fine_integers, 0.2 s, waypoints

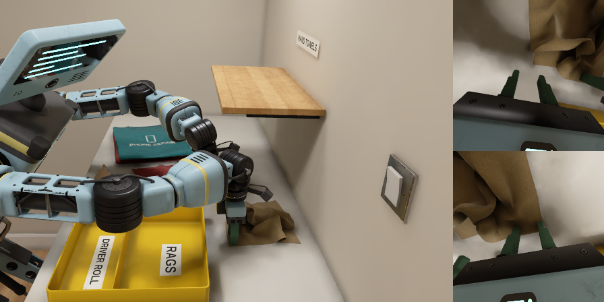R 679 -162 14, 4 1 -100, 0 -100 -1, 36. L 654 -3 44, 29 1 -96, 0 -100 -1, 39. Base. Camera 529 -1074 661, 12 91 -40, 99 -11 5
67880,-16165,1388,-31323,39,-552,3603,65374,-256,4381,-30967,-35,-4631,3874,0,0,0

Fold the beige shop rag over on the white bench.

67839,-16452,987,-31253,41,-472,3003,65435,-269,4359,-30962,-37,-4623,3874,0,25,1
